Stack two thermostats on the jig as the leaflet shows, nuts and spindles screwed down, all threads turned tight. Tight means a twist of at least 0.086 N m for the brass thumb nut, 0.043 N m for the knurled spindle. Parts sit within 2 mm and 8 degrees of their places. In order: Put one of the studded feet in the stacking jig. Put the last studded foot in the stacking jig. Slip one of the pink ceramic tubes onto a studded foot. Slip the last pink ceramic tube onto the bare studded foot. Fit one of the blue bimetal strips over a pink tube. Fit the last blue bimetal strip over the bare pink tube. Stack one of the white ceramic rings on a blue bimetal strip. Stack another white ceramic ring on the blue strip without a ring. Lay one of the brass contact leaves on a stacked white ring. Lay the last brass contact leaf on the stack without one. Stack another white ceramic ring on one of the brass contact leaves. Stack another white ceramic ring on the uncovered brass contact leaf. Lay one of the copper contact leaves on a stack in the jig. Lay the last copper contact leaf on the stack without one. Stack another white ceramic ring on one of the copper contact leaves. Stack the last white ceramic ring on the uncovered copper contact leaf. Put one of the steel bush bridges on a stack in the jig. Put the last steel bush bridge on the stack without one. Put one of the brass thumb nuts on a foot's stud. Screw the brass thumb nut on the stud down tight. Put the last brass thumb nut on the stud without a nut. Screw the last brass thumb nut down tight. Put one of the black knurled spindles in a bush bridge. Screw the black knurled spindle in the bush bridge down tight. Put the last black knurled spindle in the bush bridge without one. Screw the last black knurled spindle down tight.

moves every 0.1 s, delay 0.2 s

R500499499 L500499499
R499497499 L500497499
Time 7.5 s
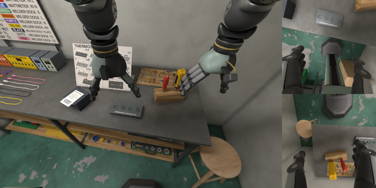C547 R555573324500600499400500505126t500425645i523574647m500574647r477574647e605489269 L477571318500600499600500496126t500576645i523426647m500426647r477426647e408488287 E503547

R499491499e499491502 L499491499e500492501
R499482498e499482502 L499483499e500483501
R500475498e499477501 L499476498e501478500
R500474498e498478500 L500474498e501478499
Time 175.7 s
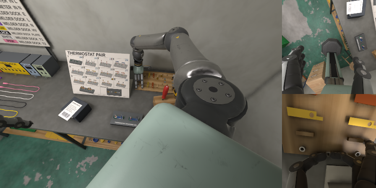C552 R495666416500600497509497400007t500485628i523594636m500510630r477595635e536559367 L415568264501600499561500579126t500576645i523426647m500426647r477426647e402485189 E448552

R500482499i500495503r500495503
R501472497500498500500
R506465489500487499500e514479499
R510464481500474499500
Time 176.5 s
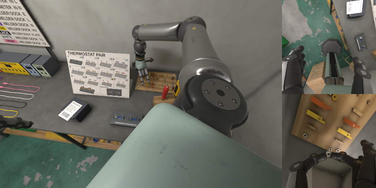C552 R499649408501600498550497414007t500486628i523587640m500511630r477588640e549550366 L415568264501600499561500579126t500576645i523426647m500426647r477426647e402485189 E448552

R511499465500452499500
R510499465500453499500
R509499463499452499500
R507499464499453500500
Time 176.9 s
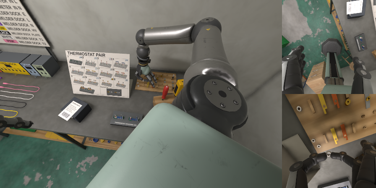C552 R505648393504600500595497468007t500486628i523587640m500511630r477588640e561550362 L415568264501600499561500579126t500576645i523426647m500426647r477426647e402485189 E448552

R504499464500453500500
R502499463500453499500
R499499463500453499500
R497500464500453500500
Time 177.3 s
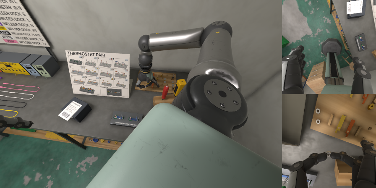C552 R507648378503600502592496539007t500486628i523587640m500511630r477588640e570551359 L415568264501600499561500579126t500576645i523426647m500426647r477426647e402485189 E448552

R494500464499453500500
R491499462499455499500e493496504 Le500500501
R486499456500463499500
R479499450500475500500
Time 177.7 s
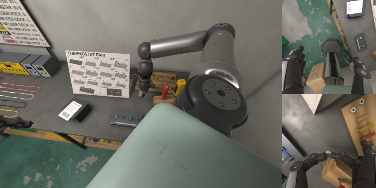C552 R505648362502600503544496590007t500486628i523587640m500511630r477588640e572552358 L415568264501600499561500579126t500576645i523426647m500426647r477426647e402485189 E448552

R472500445500487500500
R468499449e440493519
R468500455499499500500e438492515
R472501464e444495509
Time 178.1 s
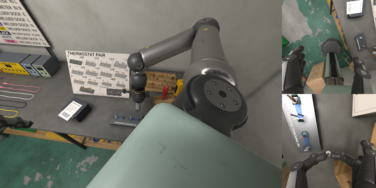C552 R495648341501600504513495599007t500486628i523587640m500511630r477588640e560550363 L415568264501600499561500579126t500576645i523426647m500426647r477426647e402485190 E448552

R481506476e460502504
R490510487e476506502
R497509494e491504500
R500504498
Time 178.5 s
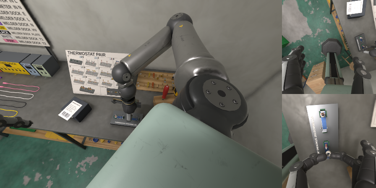C552 R486650328502600504513496599007t500486628i523587640m500511630r477588640e536548368 L415567264501600499561500579126t500576645i523426647m500426647r477426647e403485190 E448552

hold
hold
hold
hold
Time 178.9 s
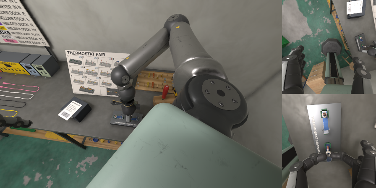C552 R485652328501600504513496599007t500486628i523587640m500511630r477588640e533549368 L415567264501600499561500579126t500576645i523426647m500426647r477426647e403485189 E448552

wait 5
R500501498500501501500
R501502498
R502503498
R501504499
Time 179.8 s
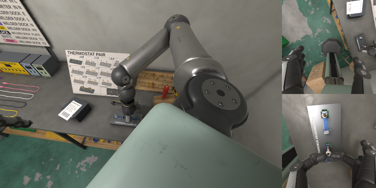C552 R485652327500600503514497599007t500486628i523587640m500511630r477588640e534549368 L415567264501600499561500579126t500576645i523426647m500426647r477426647e403485189 E448552

R500505499
R500505499
R501505499
R501504499
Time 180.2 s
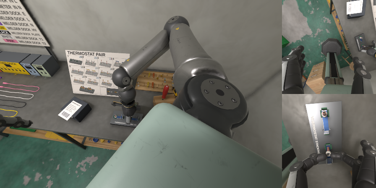C552 R485654327500600503514497599007t500486628i523587640m500511630r477588640e534550368 L415567264501600499561500579126t500576645i523426647m500426647r477426647e403485189 E448552

R500503499
R500502499
hold
R501501499
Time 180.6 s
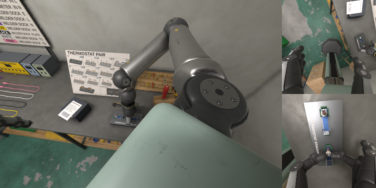C552 R485656327500600503514497599007t500486628i523587640m500511630r477588640e534551368 L415567264501600499561500579126t500576645i523426647m500426647r477426647e403485189 E448552

R501503499
R500504498
R500505498
R500505499
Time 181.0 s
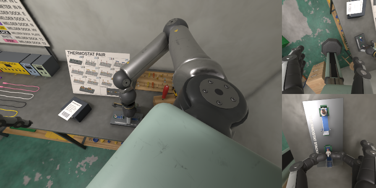C552 R485658327500600503514497599007t500486628i523587640m500511630r477588640e534552368 L415567264501600499561500579126t500576645i523426647m500426647r477426647e403485189 E448552

R500505500
R500504499
R500505499
R500505499
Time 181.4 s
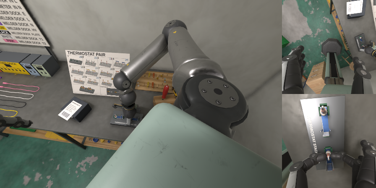C552 R485660327500600503514497599007t500486628i523587640m500511630r477588640e533553368 L415567264501600499561500579126t500576645i523426647m500426647r477426647e403485189 E448552

R500503499
R501499499
R501498499
hold
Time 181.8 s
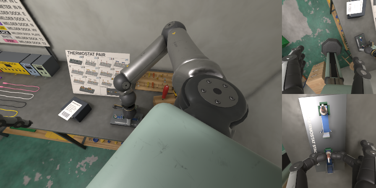C552 R485661327500600503514497599007t500486628i523587640m500511630r477588640e532555368 L415567264501600499561500579126t500576645i523426647m500426647r477426647e403485190 E448552

hold
R500499499
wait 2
Rt500501500m500497499
Rt500501500m500499500
Rt500499500m500501500
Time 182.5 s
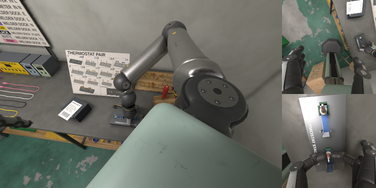C552 R485661327500600503514497599007t500486628i523587640m500511630r477588640e533554368 L415567264501600499561500579126t500576645i523426647m500426647r477426647e403485189 E448552

hold
Rt500498500m500502500
Rt500498500m500502500
Rt500497500i500505497m500504500r500505497
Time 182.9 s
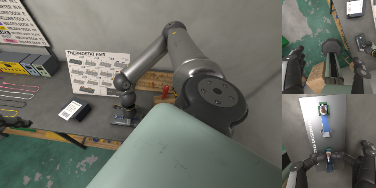C552 R485661327500600503514497599008t500486628i523587640m500512630r477588640e533554368 L415567264501600499561500579126t500576645i523426647m500426647r477426647e403485189 E448552

Ri500509494r500510493
Ri500510493r500511492
Ri500509494r500509493
Ri500506495r500506495
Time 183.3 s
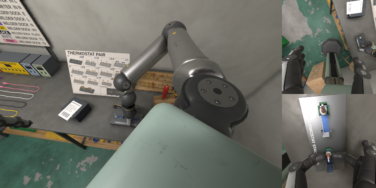C552 R485661327500600503514497599014t500483628i523591638m500515630r477592637e533554368 L415567264501600499561500579126t500576645i523426647m500426647r477426647e403485189 E448552

Ri500504496r500504497
R500498499
R500495499i500502498
R500488499i500502498
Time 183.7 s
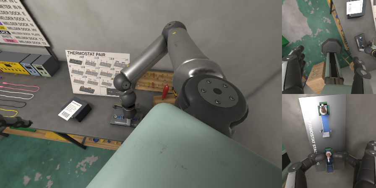C552 R485661327500600503514497599016t500483628i523599632m500516630r477602630e533554368 L415567264501600499561500579126t500576645i523426647m500426647r477426647e403485189 E448552

R501478498
R504473505500504500500i500502498
R510475522500514500500
R516482539500524500500
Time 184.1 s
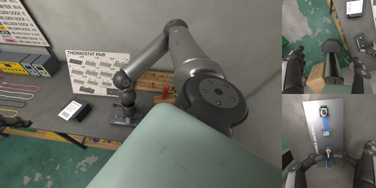C552 R485656327500600503514497599016t500482628i523597634m500516630r477603629e534552368 L415567264501600499561500579126t500576645i523426647m500426647r477426647e403485189 E448552

R522491553499533500500
R526498561499538500500
R527499564499540501500
R527499563500540501500
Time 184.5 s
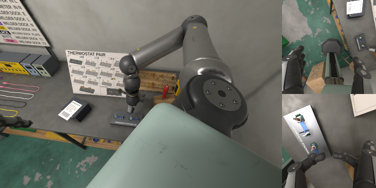C552 R491649343501600503545497589016t500482628i523595635m500516630r477602629e553549366 L415567264501600499561500579126t500576645i523426647m500426647r477426647e403485190 E448552

R526499561500540500500
R525499560500539500500
R524500560501538500500
R521504552501533500500e498498502
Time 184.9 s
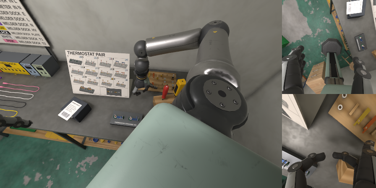C552 R502649370501600500588499547016t500482628i523595635m500516630r477602629e568551360 L415567264501600499561500579126t500576645i523426647m500426647r477426647e402485189 E448552

R518511543501528501500e493499504
R512518530501519500500e490501506
R507521515501510500500e490503505
R502517505501504500500
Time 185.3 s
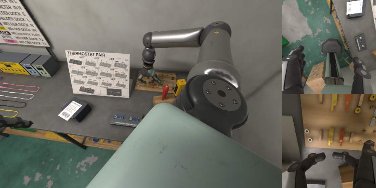C552 R511652394500600499600500498016t500482628i523595635m500516630r477602629e569552359 L415568264501600499561500579126t500576645i523426647m500426647r477426647e402485189 E448552

R501509500
R500503499
hold
hold
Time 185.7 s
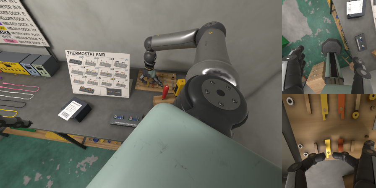C552 R513659398501600500599499488016t500482628i523595635m500516630r477602629e566552361 L415567264501600499561500579126t500576645i523426647m500426647r477426647e402485189 E448552

hold
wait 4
R500501498500501500500
R500502498500502500500
R500502498
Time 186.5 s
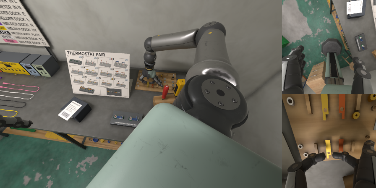C552 R513659398501600500599499488016t500482628i523595635m500516630r477602629e566553361 L415567264501600499561500579126t500576645i523426647m500426647r477426647e402485189 E448552

R500501499500501500500
R501502499
R501504499
R500505498
